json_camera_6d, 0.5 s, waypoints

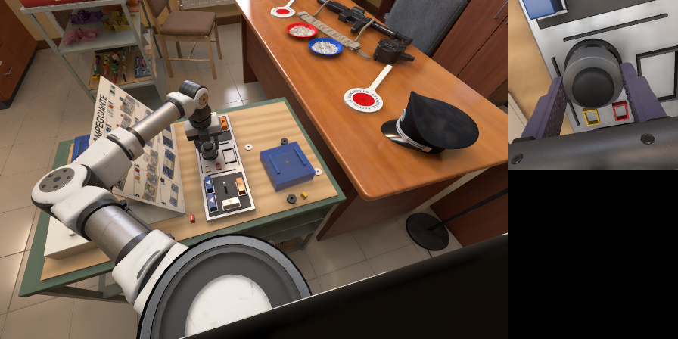R -166 -80 785, 0 56 83, 97 -22 14, 52. Base. Camera 673, 0 -56 -83
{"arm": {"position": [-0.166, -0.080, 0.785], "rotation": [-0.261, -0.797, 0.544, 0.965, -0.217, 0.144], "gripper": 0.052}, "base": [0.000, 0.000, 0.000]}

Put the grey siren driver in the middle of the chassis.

{"arm": {"position": [-0.166, -0.074, 0.794], "rotation": [-0.260, -0.798, 0.544, 0.966, -0.216, 0.144], "gripper": 0.042}, "base": [0.000, 0.000, 0.000]}
